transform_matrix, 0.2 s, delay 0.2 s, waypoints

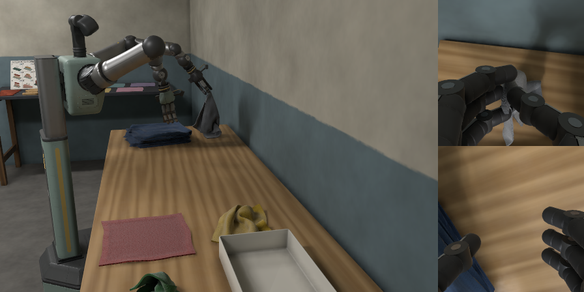R 454 -221 199, 24 -5 -97, -50 -86 -9, 60, tips 0 -39 145, 23 38 146, 0 38 146, -23 38 147. L 788 56 277, 60 -13 -79, -23 -97 -1, 2, tips 0 5 142, 23 -4 144, 0 -14 147, -23 -5 144. Base. Camera -278 -2178 674, 44 85 -29, 89 -46 0
right matrix: 0.830 -0.501 0.245 0.454 -0.506 -0.861 -0.046 -0.221 0.234 -0.086 -0.969 0.199; gripper: 0.060; thumb: 0.000 -0.039 0.145; index: 0.023 0.038 0.146; middle: 0.000 0.038 0.146; ring: -0.023 0.038 0.147
left matrix: 0.770 -0.229 0.595 0.788 -0.187 -0.973 -0.134 0.056 0.610 -0.008 -0.792 0.277; gripper: 0.002; thumb: 0.000 0.005 0.142; index: 0.023 -0.004 0.144; middle: 0.000 -0.014 0.147; ring: -0.023 -0.005 0.144
base: 0.000 0.000 0.000

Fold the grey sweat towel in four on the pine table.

right matrix: 0.834 -0.491 0.251 0.454 -0.498 -0.866 -0.042 -0.221 0.238 -0.090 -0.967 0.200; thumb: 0.000 -0.040 0.145; ring: -0.023 0.038 0.146
left matrix: 0.744 -0.229 0.628 0.783 -0.183 -0.973 -0.138 0.047 0.643 -0.012 -0.766 0.347; gripper: 0.000; thumb: 0.000 -0.002 0.138; index: 0.023 -0.003 0.144; middle: 0.000 -0.004 0.144; ring: -0.023 -0.003 0.144
base: 0.000 0.001 0.000
